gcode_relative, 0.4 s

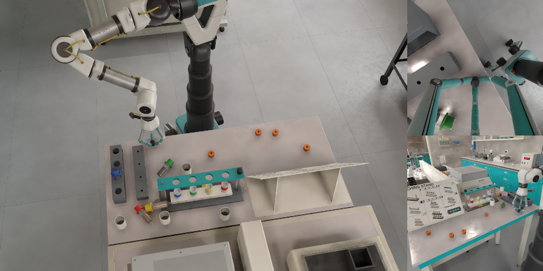R 268 -373 18, 0 0 -100, -24 97 0, 15, tips 0 -15 198, 13 7 199, -11 6 199. Base. Camera 1296 -630 1624, -50 25 -83, 44 90 1

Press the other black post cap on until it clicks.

G91 G1 X13.0 Y-3.2 Z30.1 A-0.4 B-0.1 C-2.2 S0.5
